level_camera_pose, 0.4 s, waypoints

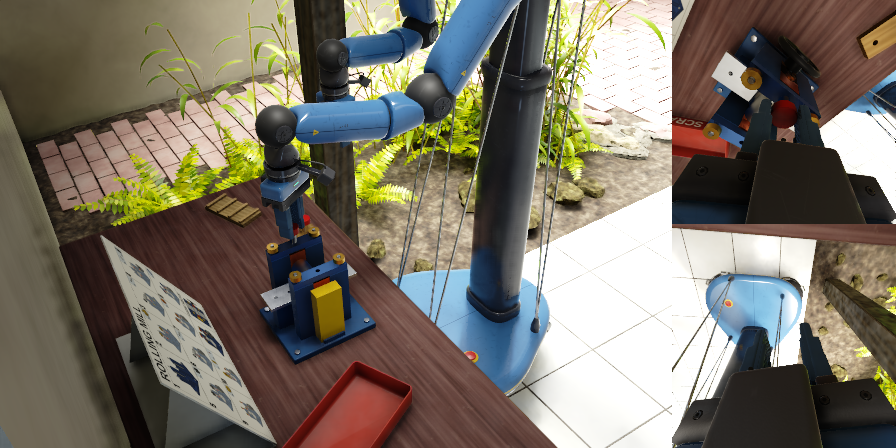R -50 829 1482, 0 100 0, -69 0 72, 35. L -141 775 1043, 2 100 -1, 51 0 86, 28. Base. Camera 1778, -4 60 80, 100 7 0
R488707621500600500431500572035 L465694511502600499551500586028 B500500500

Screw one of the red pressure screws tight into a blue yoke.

R487707621 L465694511500600499599500514022
